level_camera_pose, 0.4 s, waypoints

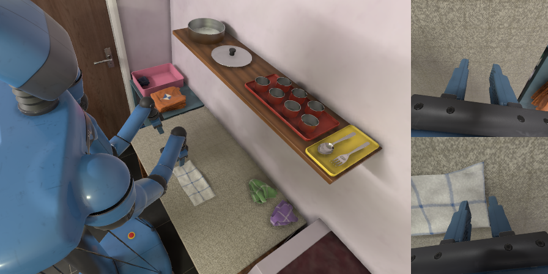R -64 1090 775, 2 100 -3, -56 4 83, 30. L -190 1024 953, 21 97 13, -37 -5 93, 35. Base. Camera 1147, 5 75 66, 100 -7 0
R484773444502600497444504583030 L453756488521597513463495593035 B500500500

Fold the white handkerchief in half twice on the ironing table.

R484773444502600497445503584030 L452756489521597514462495593035 B500501500
